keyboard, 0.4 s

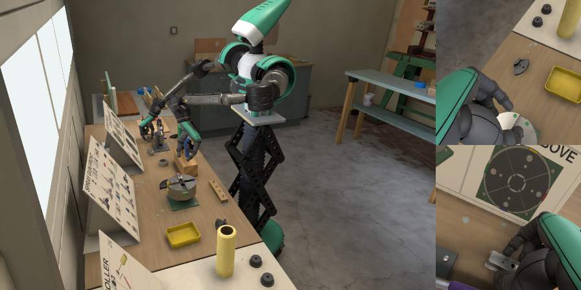R -402 810 1685, 17 97 -17, -96 12 -26, 12, tips 15 28 124, 15 65 126, 6 43 74, -10 41 66, -22 39 59. L -118 589 1065, -35 88 -32, -93 -28 26, 13, tips 15 -27 124, 15 -66 125, 7 -44 74, -10 -40 66, -22 -39 60. Base. Camera 832, 1 45 89, 100 -3 0

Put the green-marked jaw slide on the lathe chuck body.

R> x9 thumb 0 4 0 index 2 -8 0 L> x1
